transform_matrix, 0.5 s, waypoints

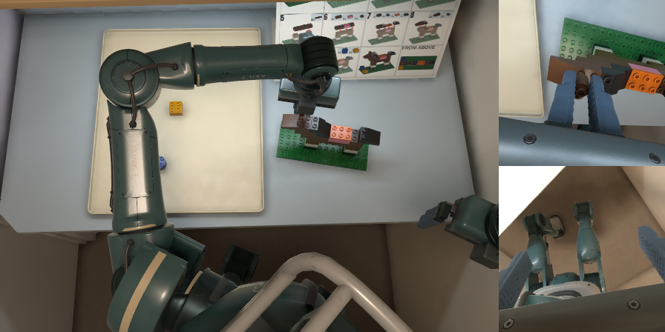R 316 -169 376, 0 0 -100, 0 -100 0, 110. L 488 147 180, 1 0 -100, 30 -95 0, 14. Base. Camera 112 84 1028, 24 12 -96, 45 -89 0
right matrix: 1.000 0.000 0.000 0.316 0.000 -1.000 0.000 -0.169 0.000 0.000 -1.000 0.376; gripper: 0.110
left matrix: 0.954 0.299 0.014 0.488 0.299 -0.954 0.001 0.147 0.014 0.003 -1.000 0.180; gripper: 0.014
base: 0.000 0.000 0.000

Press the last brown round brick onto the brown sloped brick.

left matrix: 0.954 0.298 0.014 0.486 0.298 -0.955 0.001 0.146 0.013 0.003 -1.000 0.168; gripper: 0.000
